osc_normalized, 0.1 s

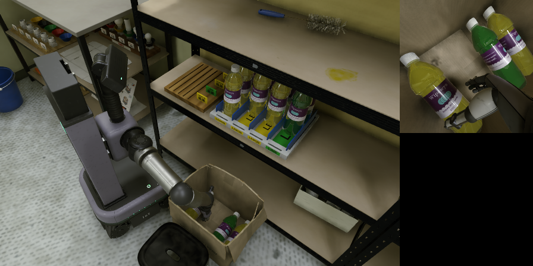R 253 -350 98, -18 67 -72, 18 -70 -70, 77, tips 13 -6 104, 17 84 105, 3 84 105, -10 84 102. Base. Camera -167 -947 1521, 39 55 -74, 82 -58 0

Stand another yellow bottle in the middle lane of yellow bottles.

[0.003, 0.002, -0.009, 0.000, 0.000, 0.000, -0.91, 0.000, 0.000, 0.000, 0.000, 0.000, 0.000, 0.000, 0.000, 0.000, 0.000, 0.000, 0.000, 0.000, 0.000, 0.000]
